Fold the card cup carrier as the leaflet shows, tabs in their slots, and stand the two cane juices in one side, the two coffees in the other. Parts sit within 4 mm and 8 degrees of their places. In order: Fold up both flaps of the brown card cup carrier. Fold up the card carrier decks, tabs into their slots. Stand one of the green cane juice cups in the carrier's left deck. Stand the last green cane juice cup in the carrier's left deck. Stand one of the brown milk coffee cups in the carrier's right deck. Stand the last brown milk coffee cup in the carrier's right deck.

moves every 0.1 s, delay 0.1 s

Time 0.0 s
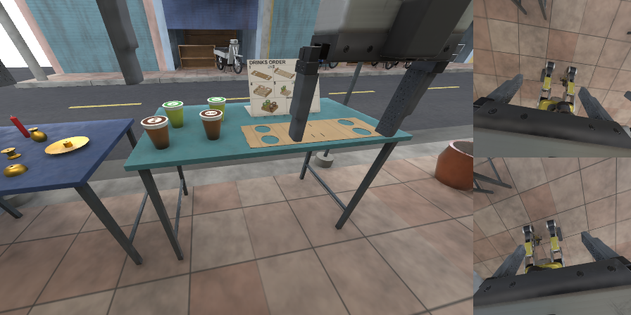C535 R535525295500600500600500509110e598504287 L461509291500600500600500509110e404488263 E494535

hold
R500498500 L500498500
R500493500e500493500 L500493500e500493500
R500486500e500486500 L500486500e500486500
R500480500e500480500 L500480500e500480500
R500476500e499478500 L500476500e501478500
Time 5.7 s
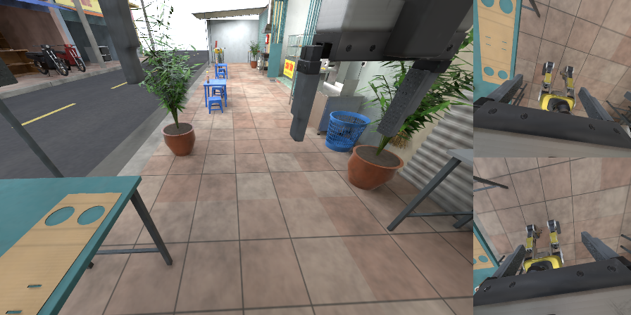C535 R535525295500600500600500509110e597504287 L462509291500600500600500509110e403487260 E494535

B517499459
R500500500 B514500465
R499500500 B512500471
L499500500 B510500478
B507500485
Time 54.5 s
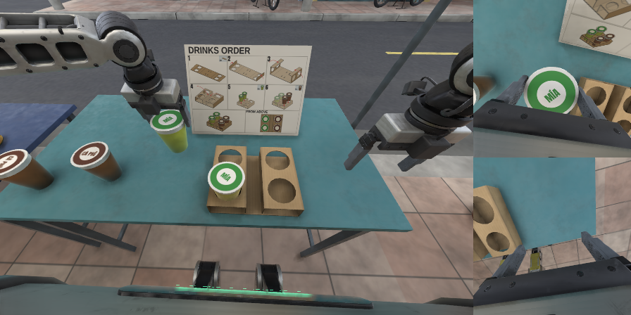C552 R580577300501600500600499496110e629522248 L458577338501598521600500495091e397516289 E502552

L552499487e537495524
L552499488e539495522
L550500488e539496519
L546499489e539497516
L534499492e530498511
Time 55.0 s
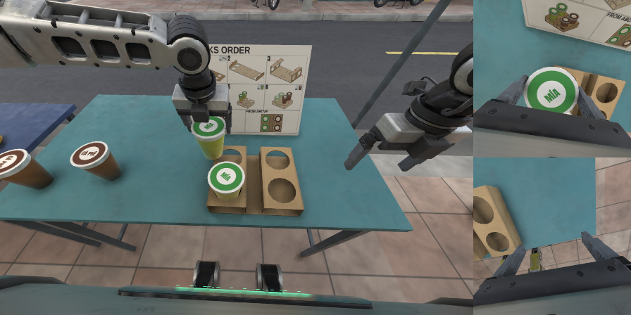C552 R580577300501600500600499496110e629522248 L486577332501598521600500495091e417513301 E502552

L522499494
L510499497
L504499499
hold
hold
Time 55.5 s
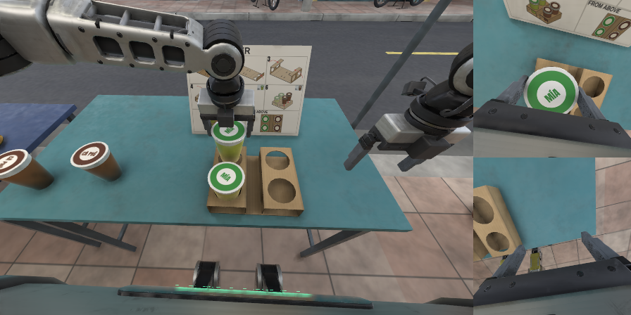C552 R580577300501600500600499496110e629522248 L497578329501598521600500495091e426513305 E502552

L499500500
L499505500
L500512500
L500520500
L500525501
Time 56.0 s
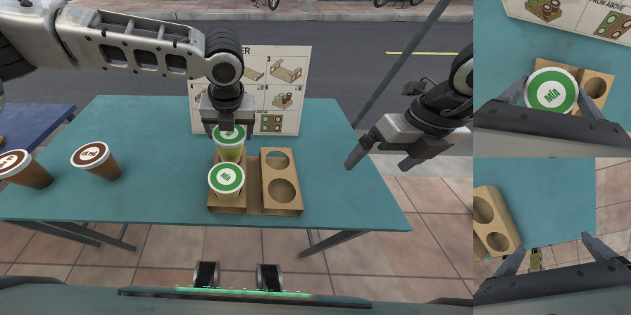C552 R580577300501600500600499496110e629522248 L497581329501598521600500495091e427515305 E502552

L500524501
L500519501
L500513500
L499510499500500500519
L500506500
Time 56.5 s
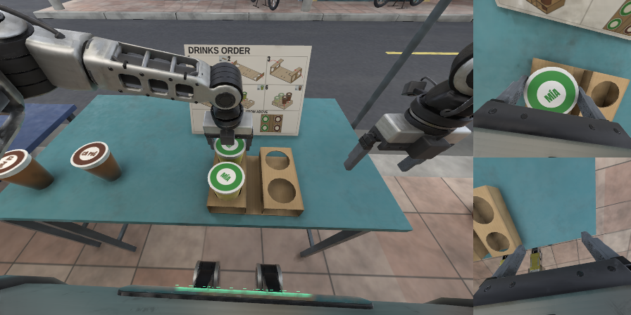C552 R580577300501600500600499496110e629522248 L497593329501598521600500495109e427522306 E502552

hold
hold
hold
L499492499e500492499
L499482499
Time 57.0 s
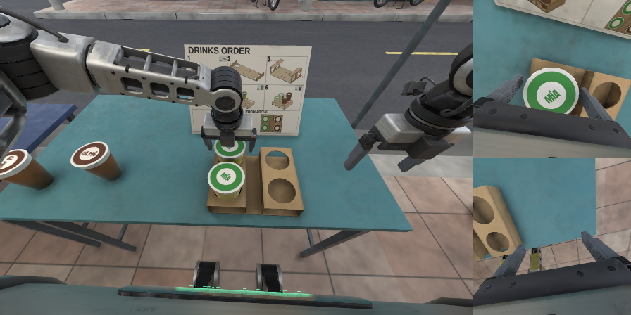C552 R580577300501600500600499496110e629522248 L497592329501598521600500495110e428521306 E502552

L496469500
L488462499
L471471497499500500500
L455487495498500500500
L446498494497499500500e453499477
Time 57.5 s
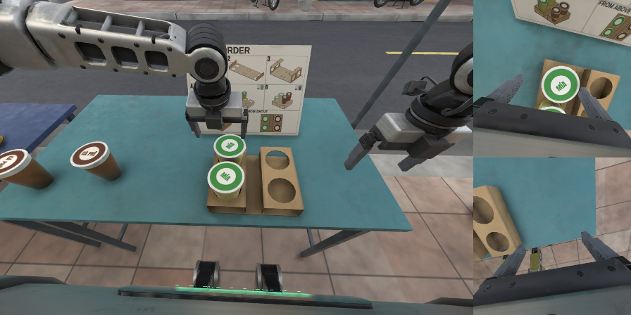C552 R580577300501600500600499496110e629522248 L488578329501598521600500495110e420514303 E502552

L444501494497500501500e453500473
L445502493497500501500e455505470
L445502493e457507466
L444502494498500501500e460507463
L445502494497500501500e466507463
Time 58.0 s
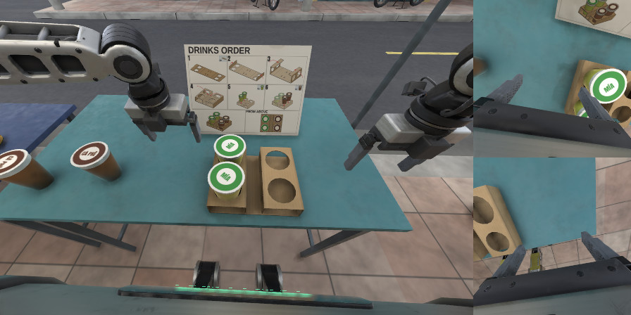C552 R580577300501600500600499496110e629522248 L459579325501599517600500495110e395516288 E502552

L445502494497500500500e470508461
L445502494497500500500
L444502493
L445501494498500501500
L445501494497500501500
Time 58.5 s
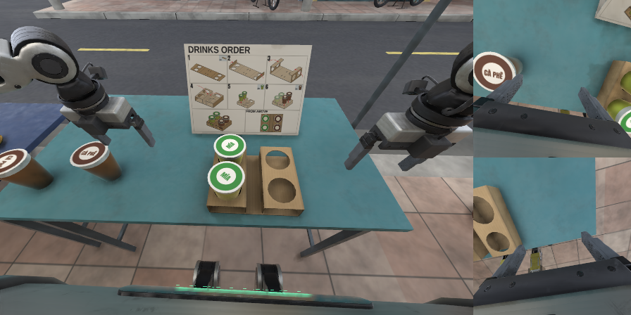C552 R580576300501600500600499496110e629522248 L429580322501599512600499495110e379521266 E502552

L445502494
L445502494498499501500
L445502494497499501500
L445502494497500500500
L444502494498500500500
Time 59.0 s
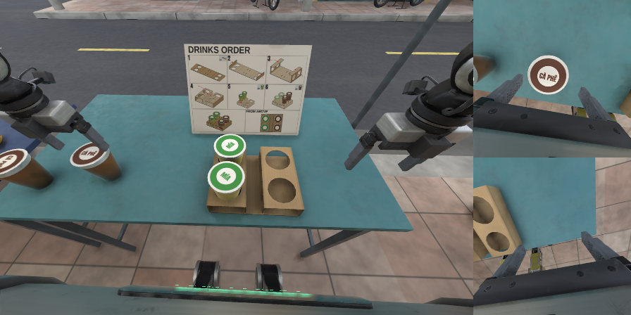C552 R580576300501600500600499496110e629522248 L399581319501600507600500495110e373526249 E502552

L444502493498500501500
L445502493498500501500
L445502494498500501500
L445501494497500501500
L447501495
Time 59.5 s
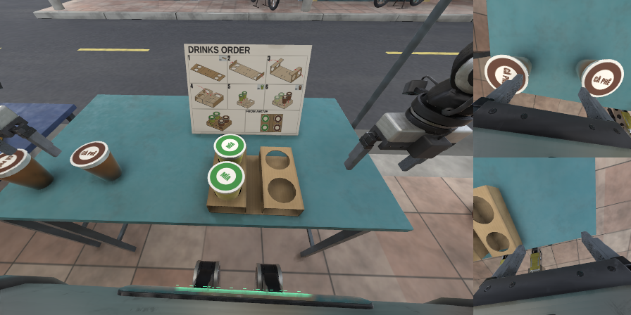C552 R580576300501600500600499496110e629522248 L366582315501600502600500495110e372528242 E502552

L451502496498500501500
L463501497
L476500498499500501500
L488500499
L496500500
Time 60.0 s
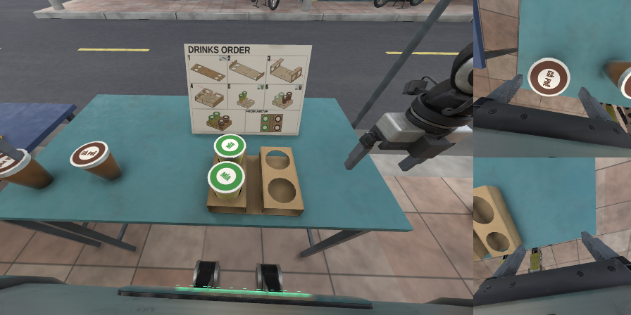C552 R580576300501600500600499496110e629522248 L349582313500600500600500495110e372528245 E502552

L499500501
hold
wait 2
L500506500
L500513500
L499521501
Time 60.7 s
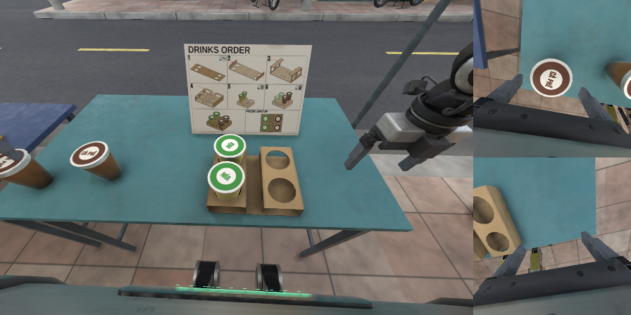C552 R580576300501600500600499496110e629522248 L348584314500600500600500495110e372528245 E502552

L498524501
L498522501
L499516500500500499475
L500509500
L500504500500500500500
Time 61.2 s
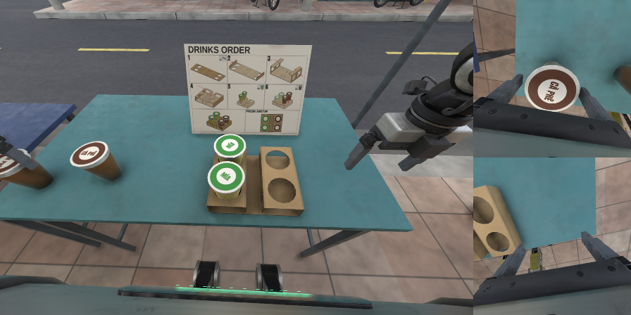C552 R580576300501600500600499496110e629522248 L348594314500600500600500495110e372529247 E502552

hold
hold
L500502500500500500492
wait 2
L499494500
L499483500
L500467501
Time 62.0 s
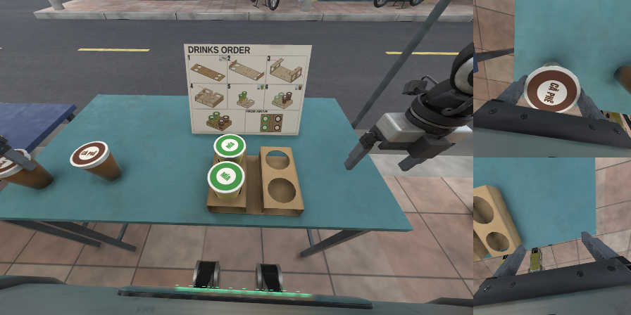C552 R580576300501600500600499496110e629522248 L348593314500600500600500495091e372528247 E502552

L501454500
L501449500
L502450500
L510454500
L522461499
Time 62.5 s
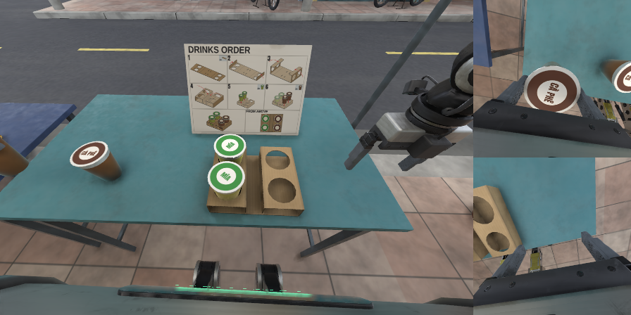C552 R580576300501600500600499496110e629522248 L348572314501600500600499495091e372527247 E502552

L538477498
L549492496
L555499495
L556500496
L556499496
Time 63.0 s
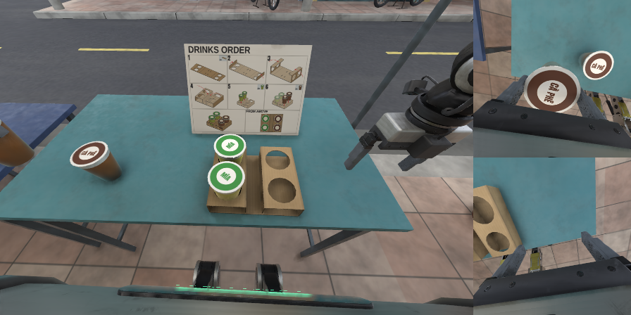C552 R580576300501600500600499496110e629522248 L368561312500600500600500495091e372527243 E502552

L556499496
L556500496
L556500496
L556500496
Re499500500 L557500496e504491521
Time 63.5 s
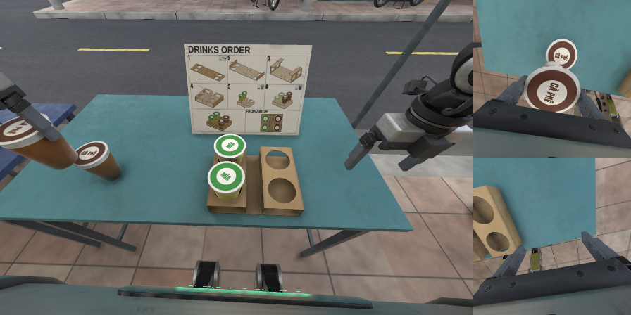C552 R580576300501600500600499496110e629522248 L401561310500600500600500495091e372526247 E502552

L557499496e506489524
L556499496e508489528
L556500496e511487532
L557499496e515486537
L557499496e520485540
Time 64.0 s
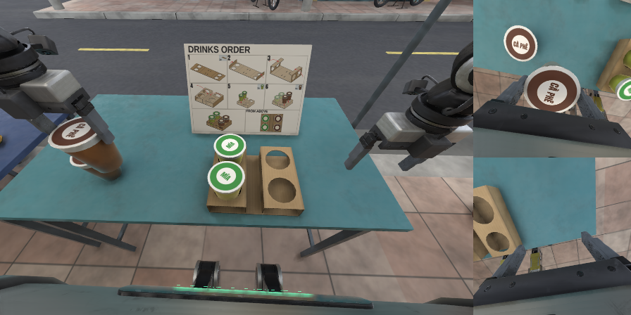C552 R580576300501600500600499496110e629523248 L430561307500600500600500495091e378519263 E502552

L556500496
L556499497
L557499496
L557499496
L556500496
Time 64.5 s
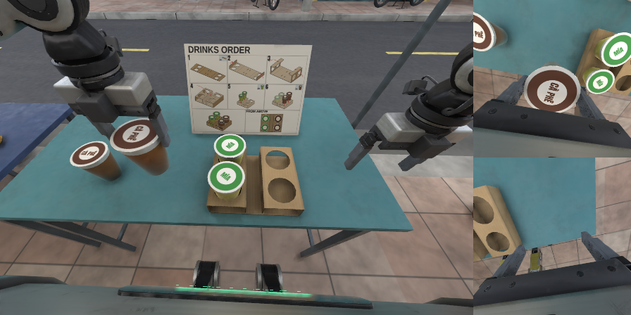C552 R580576300502600500600499496110e629523248 L460561305500600500600500495091e394512285 E502552

L556500496e545486534
L556499496
L557498496
L557499496
L556500496
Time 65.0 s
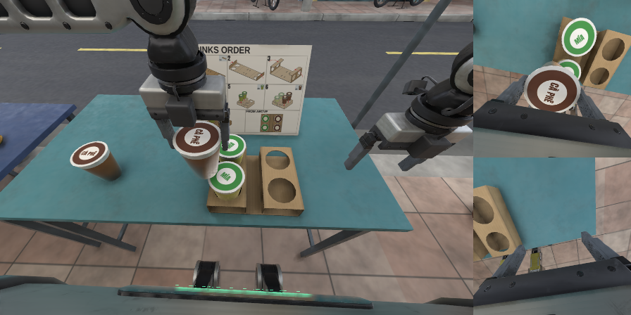C552 R580576300502600500600498496110e629523248 L490561303500600500600500495091e420507301 E502552

L556499496
L556499496e556493508
L556499497
L556501497
L553506496
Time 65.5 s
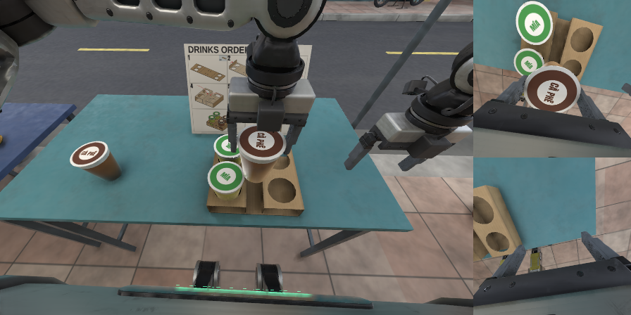C552 R580576300502600500600499496110e629523248 L516561301500600500600500495091e444505305 E502552

L537522497
L519537499
L506535501
L502523501e503510502
L501511500e502502500
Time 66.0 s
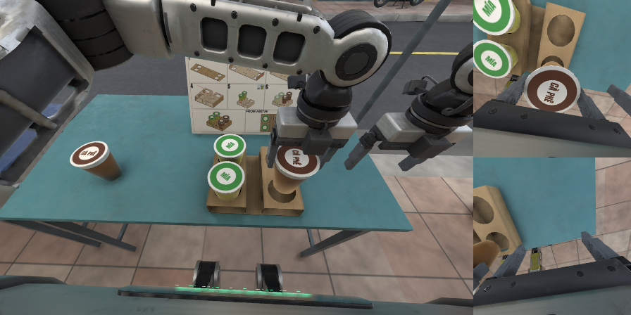C552 R580576300501600500600499496110e629523248 L532574299500600500600500495091e461512305 E502552

L500504500
hold
hold
L500505500
L500513500
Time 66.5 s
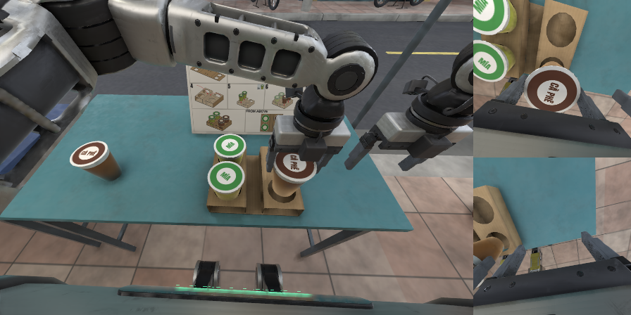C552 R580576300501600500600499496110e629523248 L533577299500600500600499495091e461512305 E502552

L499522500
L499526500
L499525499
L500520499
L500514500
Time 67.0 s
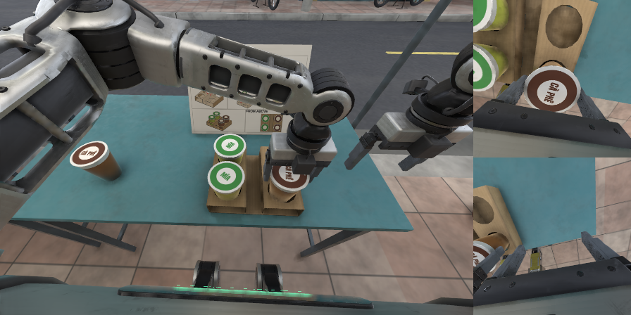C552 R580576300501600500600499496110e629523248 L532589299500600500600500495091e462519306 E502552

L500511500500500500519
L500506501
L500502500
hold
hold
hold
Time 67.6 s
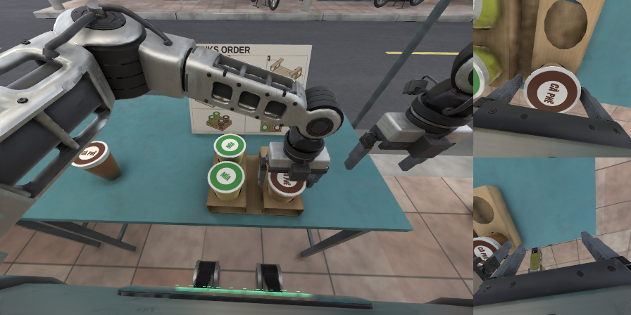C552 R580576300501600500600499496110e629523248 L532594299500600500600499495110e462522307 E502552

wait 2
L500492500
L499482500
L497469501e494481499
L491462502e490475498
L475470504e473481501
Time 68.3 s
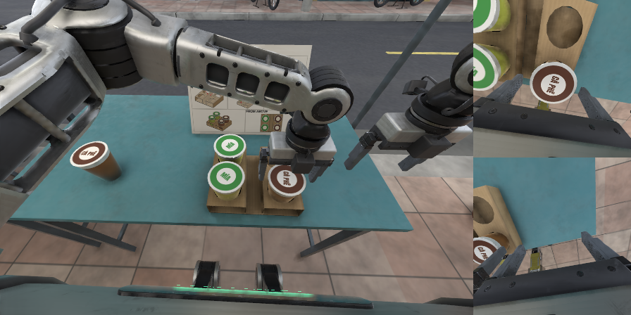C552 R580576300501600500600499496110e629523248 L531584300501600500600499495110e461518306 E502552

L457484506e456491503
L448495509e449495501
L446500509
L446502508
L445503508500500501500
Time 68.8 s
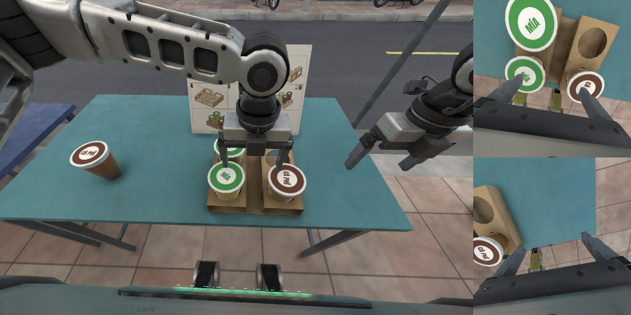C552 R580576300501600500600499496110e629523248 L505578304501600500600499495110e433512306 E502552

L445503508
L446502508e449501481
L446502508e451501477
L446502509
L446502509
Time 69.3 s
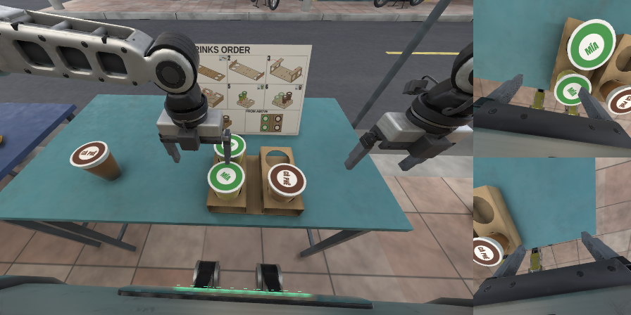C552 R580576300501600500600499496110e629523248 L478579308501600500600499495110e410513298 E502552

L446502508
L446502508
L446502509
L446502509e472505464
L446502508
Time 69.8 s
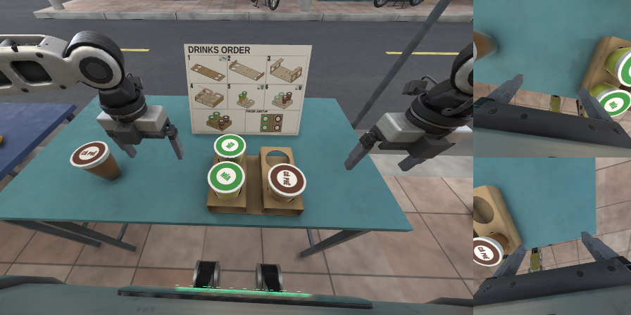C552 R580576300501600500600499496110e629523248 L449580313501600500600499495110e388518280 E502552

L446501508
L446502509500500501500
L446502509
L446502508
L447502508
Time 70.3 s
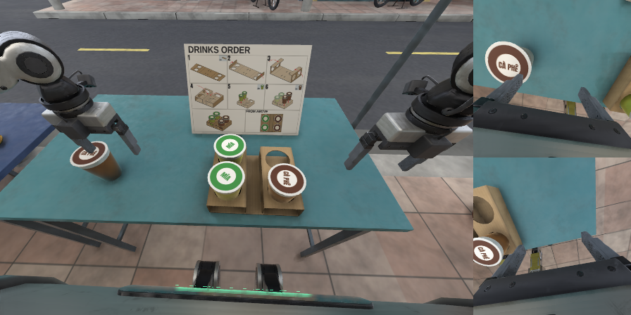C552 R580576300501600500600499496110e629523248 L417582318500600500600500495110e376524259 E502552

L451501508
L463501506
L477501504
L489500502
L496500501
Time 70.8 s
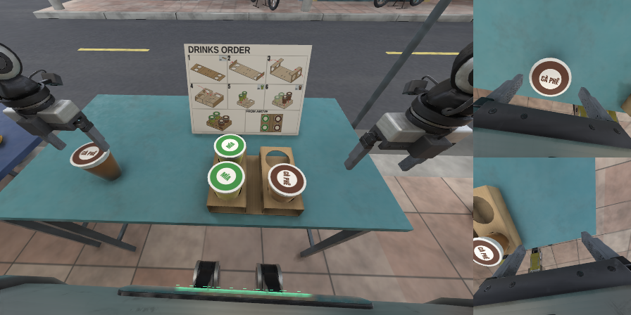C552 R580576300501600500600499496110e629523248 L400582321500600500600500495110e374525254 E502552

hold
hold
hold
L500506501
L500513501
L500520500
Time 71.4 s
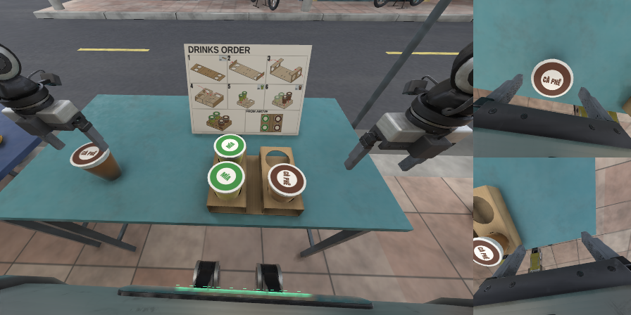C552 R580576300501600500600499496110e629523248 L400583321500600500600500495110e374526254 E502552

L500524500
L499522500
L499516500500500500476
L500509500
hold
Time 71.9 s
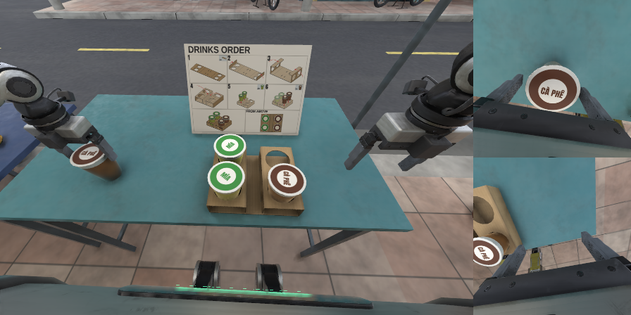C552 R580576300501600500600499496110e629523248 L400594321500600500600500495093e374527255 E502552

L500502500500500500491
L500502500500500500490
L500502500500500500490
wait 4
L500494500
L500484500
L500467501
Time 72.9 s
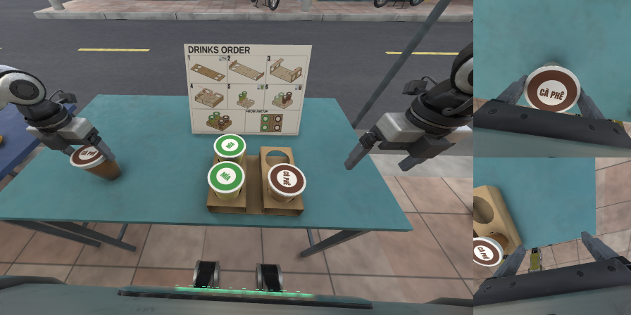C552 R580576300501600500600499496110e629523248 L400594321500600500600500495091e374527255 E502552

L500455500e500491497
L500450500e501489499
L502451500
L509455500
L519460501
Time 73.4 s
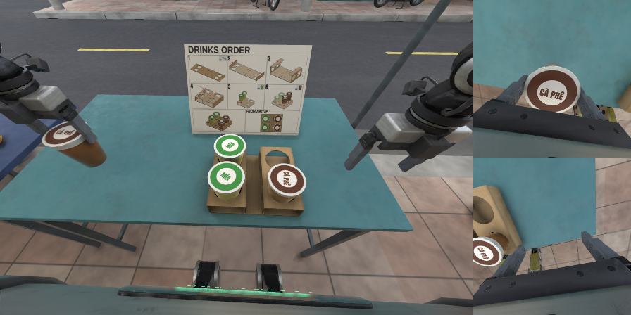C552 R580576300501600500600499496110e629523248 L400572321500600500600500495091e374523254 E502552

L535476502
L548491502
L554499502e512487526
L554499502e514486527
L554499502e517488530
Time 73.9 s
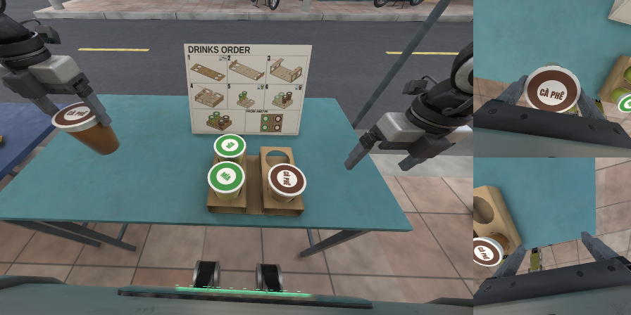C552 R580576300501600500600499496110e629523248 L419561322500600500600500495091e378518264 E502552

L555499502e520487531
L555499502
L554499502
L554499502
L554499502
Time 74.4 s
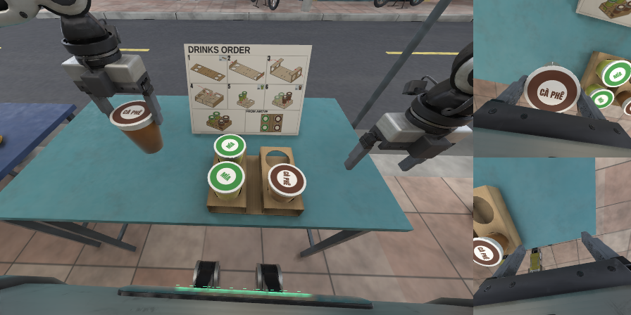C552 R580576300501600500600499496110e629523248 L451561323500600500600500495091e394510284 E502552

L554499502e537488529
L554498503e541488527
L554498503e543491525
L554499502e545494523
L553499502e546494519
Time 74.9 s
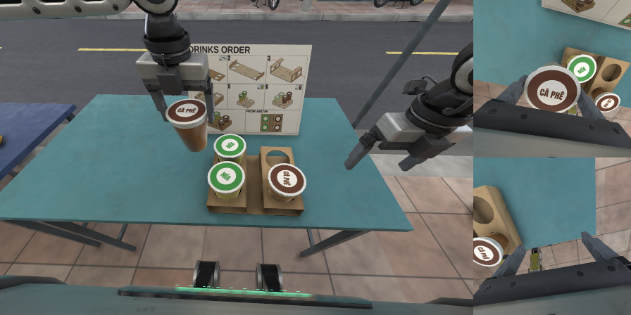C552 R580576300502600500600498496110e629523248 L478561324500600500600500495091e411506296 E502552

L554499502
L554499502
L554499502
L554498502
L553499502e553500502
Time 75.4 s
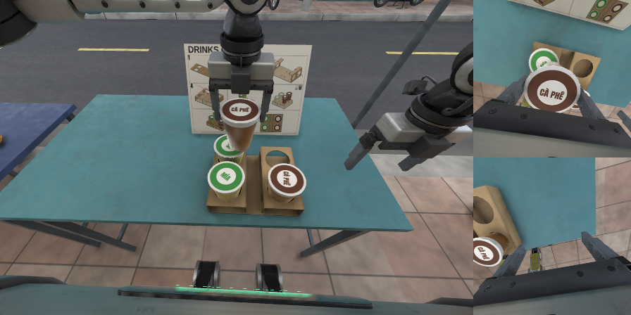C552 R580576300502600500600498496110e629523248 L510561325500600500600500495091e443505305 E502552

L553501502e554502498
L550506502e551506495
L534523502
L516536502
L504534502
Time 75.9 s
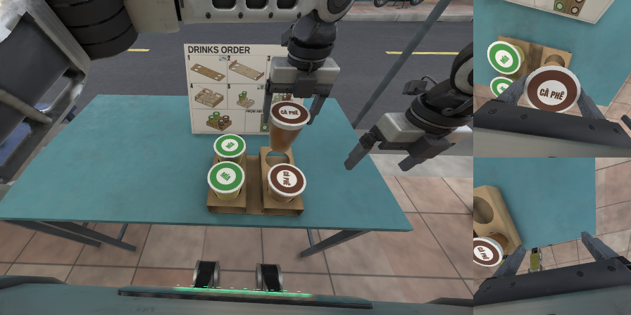C552 R579576300501600500600499496110e628523248 L533568325500600500600500495091e465511304 E502552

L500522501
L500510500
L499503500
hold
hold
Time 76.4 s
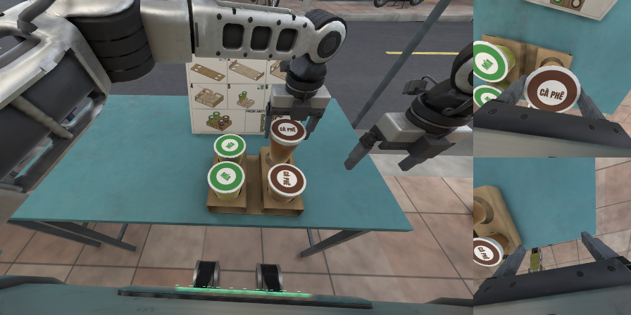C552 R580576300501600500600499496110e629523248 L534577325500600500600500495091e465515305 E502552

hold
L500505500
L500513500
L499522500
L499526500e501510501
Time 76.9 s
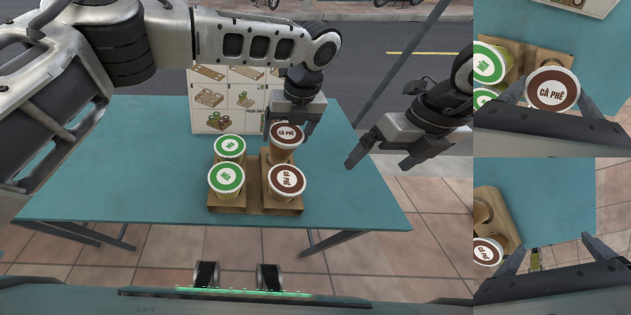C552 R580576300501600500600499496110e629523248 L534581325500600500600500495091e465516305 E502552

L500525500
L500520500
L500514500
L500511500500500500519
L500506500
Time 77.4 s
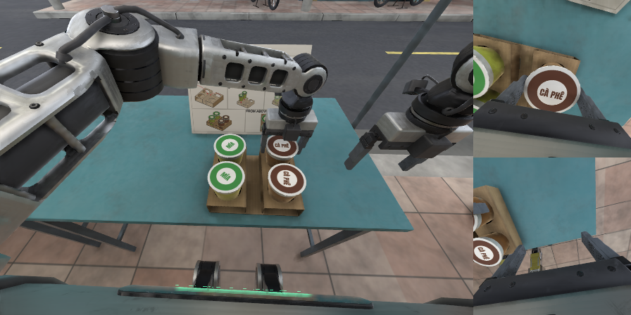C552 R580576300501600500600499496110e629523248 L534593325500600500600500495109e466523306 E502552

L499503500
hold
hold
hold
L500492500
L500482500
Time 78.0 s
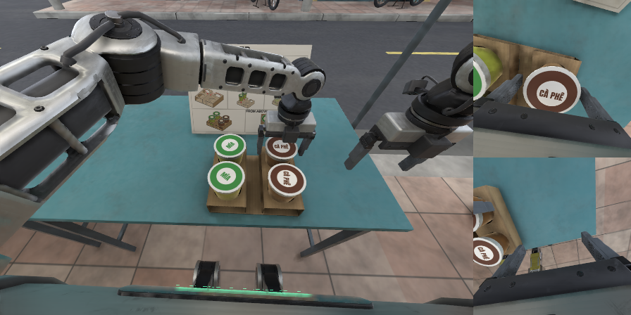C552 R580576300501600500600499496110e629523248 L534594326500600500600500495110e466523306 E502552

L497469499
L492462498
L476468494e473476502
L459481491e457479503
L449492489
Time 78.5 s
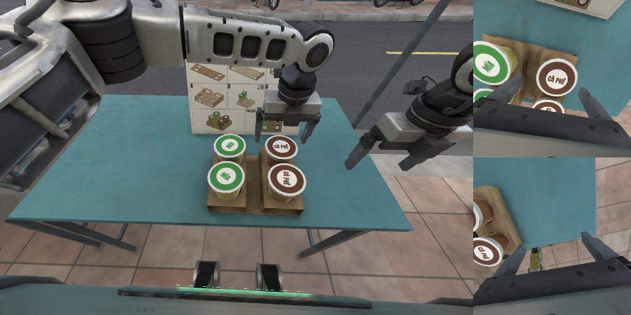C552 R580576300501600500600499496110e629523248 L529579324500600500600500495110e460514306 E502552

L447497488
L446499487
L446499487e447494491
L446499487e449495487
L446499488e449497483
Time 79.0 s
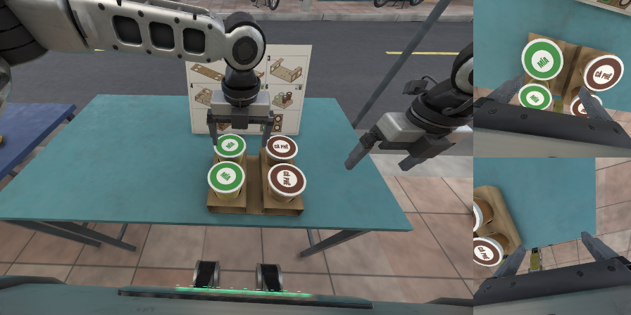C552 R580576300501600500600499496110e629523248 L501577318500600500600500495110e431510305 E502552

L446500488e449500479
L446499487
L446499487
L446499488
L447499488
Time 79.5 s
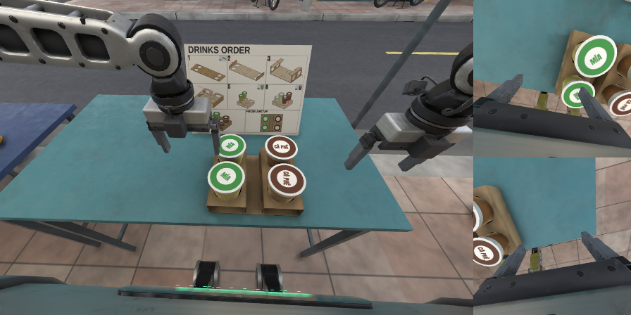C552 R580576300501600500600499496110e629523248 L469576311500600500600500495110e398511289 E502552

L452499489
L464500491e474505470
L476500494
L488500498
L495500499
